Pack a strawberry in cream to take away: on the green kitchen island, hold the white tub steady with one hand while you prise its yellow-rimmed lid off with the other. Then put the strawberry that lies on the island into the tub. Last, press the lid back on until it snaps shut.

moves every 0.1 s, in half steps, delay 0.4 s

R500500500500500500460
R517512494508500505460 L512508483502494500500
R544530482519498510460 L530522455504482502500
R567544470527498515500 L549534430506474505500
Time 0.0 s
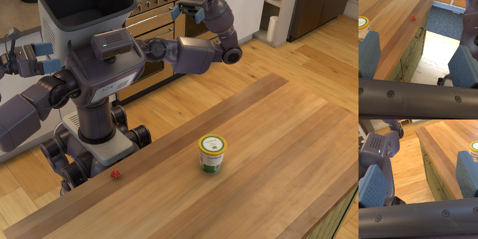C541 R410655498589507546546498411094e329727465 L508666589456516412412512546094e564736646

R578550465530498519460 L558540421508470505500
R579552467532500519463 L558542419508468505500
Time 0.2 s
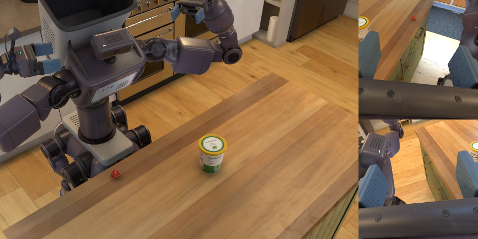C541 R410655498589507546546499411094e329727465 L508666589456516412412512546094e564736646

R579552467534500519500 L558542417508466505500
R580552465534498519500 L558542415508466505500
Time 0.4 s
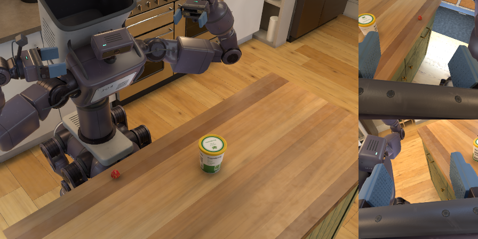C541 R416659496588508547546509412071e328728465 L512669583463518409408510539094e563737647

R580552463532498519500 L559542413510466505500e500464518
R580552465532500519500 L550544414510464505500e503448512
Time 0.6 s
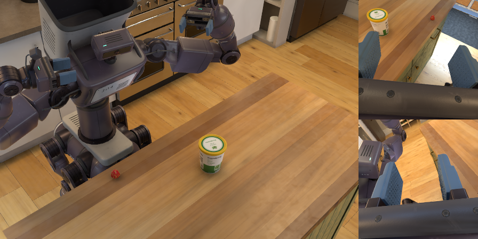C541 R424665492587509549546522414042e328727465 L519673574473520406405507529094e563738649

R577550467532500519500 L540542413508464505500e503424508
R565542472527500515500 L529536428506470503500
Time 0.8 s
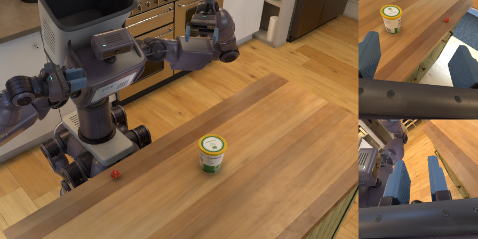C541 R433670489586508550544536418027e328725465 L525678565484522404402504517094e562737651

R544528478517500510500e512448497 L519526452504480502500
R529518487511500507500 L509516469504486502500
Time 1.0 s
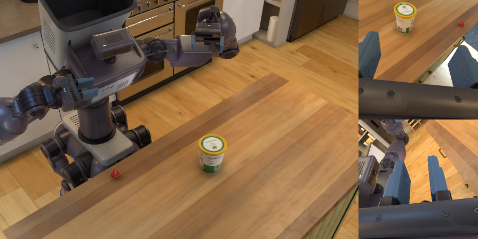C541 R441676485585508552542548423027e329721464 L531682556495526404400502505094e562734653

R525514490509500507500 L504512474502488502500
R525514490510500505500 L505512472502490502500
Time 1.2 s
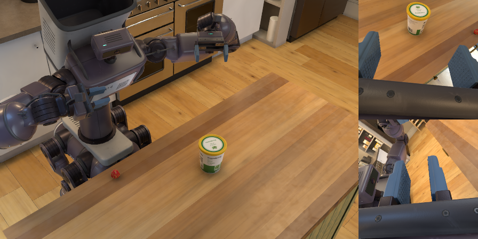C541 R449681482584508553539560430027e331715463 L535687547507529404400501493094e562727654

R525516488510500505500e515472495 L507514473502490502500
R525516488510500505500e517490490 L507514473504488500500e516502461
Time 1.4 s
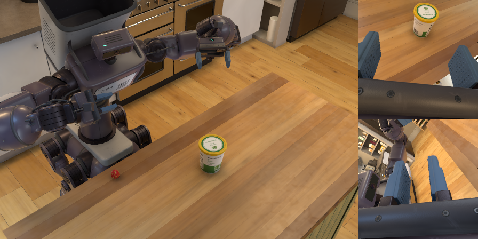C541 R453684480584508554537565433027e332710463 L536690543513530406401500487094e562720654

R527518487511500507500e526514478 L503516468504486500500e522522436
R534524483515500509500e537538469 L500520460504486502500e522528422
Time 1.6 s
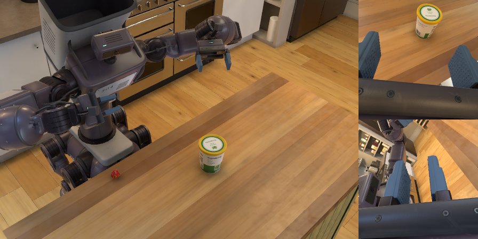C541 R456685479584508554535568436027e334705463 L537691540517531406402499482094e563716653

R538526482517500510500e545550466 L500522456504484502500
R538524486515500507500e543550470 L498520458504484502500
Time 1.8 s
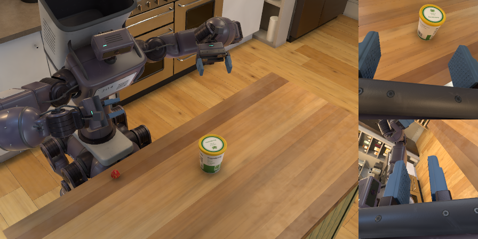C541 R459687478583507555534571438027e335702463 L538692537520532407402499479094e563714651

R546530480519500510500e553548469 L491526447506478505500
R565540472527498515500 L485536428508472505500
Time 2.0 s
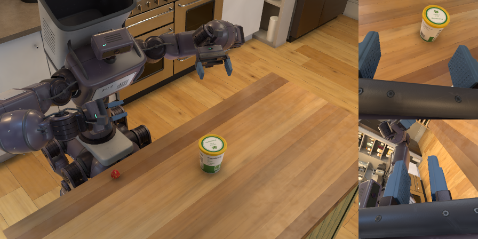C541 R461689477583507555532574441027e338703461 L537694533525534409404499473094e565716645

R578552465532498519500 L474546413508468505500e494508349
R582554464534498519500 L468544411508466505500e482500348
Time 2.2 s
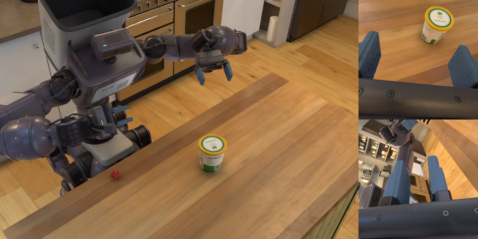C541 R466692475583506556530579446027e342709457 L537697529530535411405499468094e568718636

R577548467532498519500 L460538418508466505500e470494354
R578552465532500519500 L458542418510468505500e462476370
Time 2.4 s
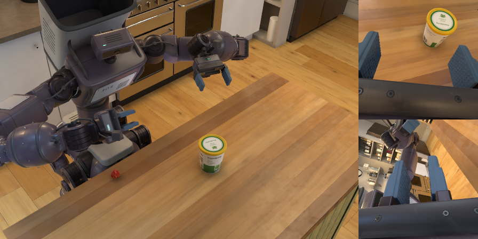C541 R471695473582506556527584453027e347714454 L536699523537538415409498460094e569720626

R578552465532500519500 L462544418508468505500e460450390
R573550469530500519500 L463538424508470505500e457436403
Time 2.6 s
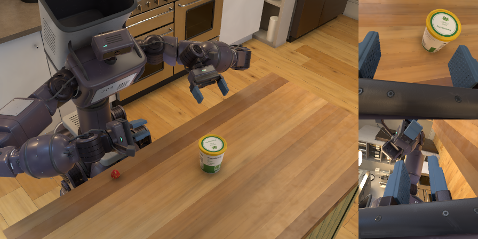C541 R480701469581505558521591464027e356719450 L534705513546541421414498449094e569722609

R563540472527500515500 L468532439506476505500e459442424
R550532477521500512500 L476526454506482505500e465456444
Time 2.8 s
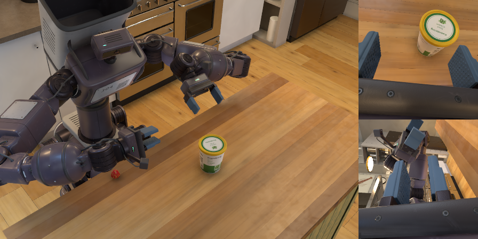C541 R488706466581503559514596475027e365723448 L529709504554544429421498438094e566721594

R531520487513500507500 L487516473504488502500e477474466
R513506493 Le489488487
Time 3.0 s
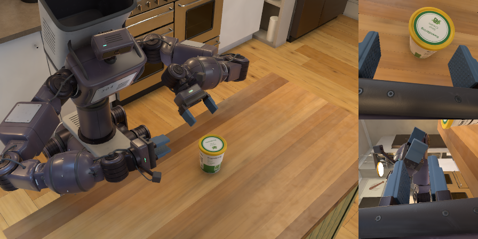C541 R496712463580502560508599487027e373727446 L525713495562547437429499429094e562716581

R500502498 L498500500
hold
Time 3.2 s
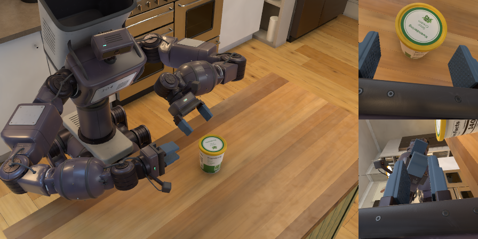C541 R503716460580501560502600496027e380730446 L522717489566549443435500424094e557710573

hold
L500502498
